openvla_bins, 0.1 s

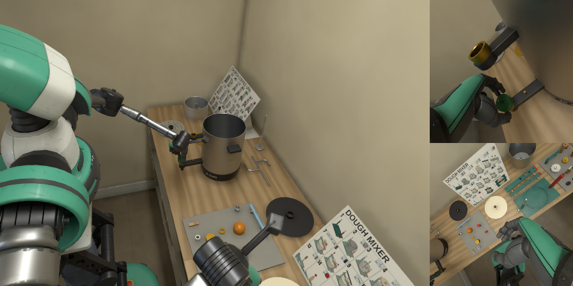R 36 239 604, -23 -3 97, 58 80 16, 30, tips 15 24 125, 24 69 125, 6 69 125, -10 40 66, -22 39 60. L -155 70 1340, -7 76 65, 25 64 -73, 45, tips 15 -17 124, 24 -77 126, 6 -76 126, -10 -40 67, -21 -39 60. Base. Camera 1034, 6 -77 -64

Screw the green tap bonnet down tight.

128 128 128 128 128 128 79 128 128 128 128 128 128 128 128 128 128 128 128 128 128 128 128 128 128 128 129 129 112 128 125 128 128 131 128 128 130 128 128 128 128 128 128 128 128 128 128
